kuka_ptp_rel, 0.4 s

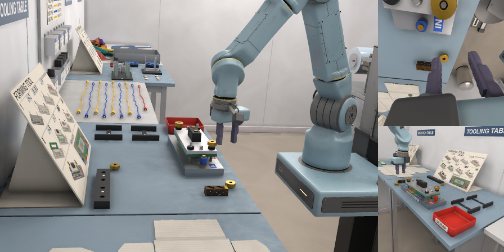R joints -33 21 -20 124 1 43 63, 440 117 111, 0 0 -100, -93 -37 0, 38. Torso joints 511. Base. Camera 748 1255 480, -18 -94 -27, -98 17 7

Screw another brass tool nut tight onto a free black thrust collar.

PTP_REL {A1 3.02, A2 1.66, A3 11.01, A4 -0.71, A5 -5.60, A6 -2.17, A7 -26.16}
